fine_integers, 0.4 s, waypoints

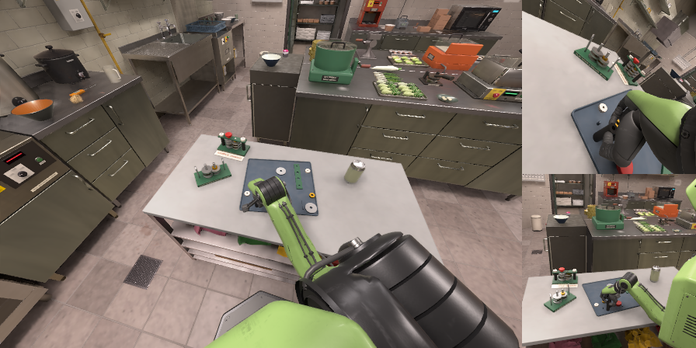R 463 -207 40, -1 -9 -100, 100 -8 0, 5, tips 18 32 106, 18 61 108, 7 44 67, -10 41 59. Head -28 49. Camera 119 -37 633, 58 -31 -75, -48 -88 0
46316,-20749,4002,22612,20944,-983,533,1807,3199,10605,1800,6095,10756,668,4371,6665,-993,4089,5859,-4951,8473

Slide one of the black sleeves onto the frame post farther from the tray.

46692,-20470,5002,22640,20927,-980,0,1845,3462,10476,1900,5562,10535,668,4471,6415,-990,4077,5844,-4945,8471
